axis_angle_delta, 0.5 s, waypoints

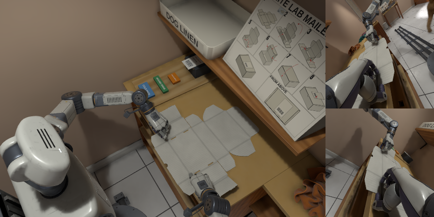R 448 -151 801, 7 19 -98, 29 94 20, 19, tips 16 23 106, 17 70 107, 6 43 74, -10 40 66, -22 39 60. L 484 149 801, 1 -20 -98, -5 98 -20, 19, tips 17 -23 107, 17 -70 107, 6 -43 74, -10 -40 66, -22 -39 60. Base. Camera 189 -404 1894, 30 50 -81, 79 -60 -8

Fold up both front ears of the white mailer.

right position: 0.0 0.4 0.9; rotation: 0.91 0.32 0.25 0.3; gripper: 1.7; thumb: 0.1 0.2 0.0; index: 0.0 0.1 0.0; middle: 0.0 0.0 0.1; ring: 0.0 0.0 0.0; little: 0.1 0.0 0.0
left position: -0.1 -0.4 0.8; rotation: -0.74 0.52 -0.43 0.3; gripper: 1.7; thumb: 0.1 -0.2 -0.1; index: 0.0 0.0 0.0; middle: 0.0 0.0 0.0; ring: 0.0 0.0 0.0; little: 0.1 0.0 0.0
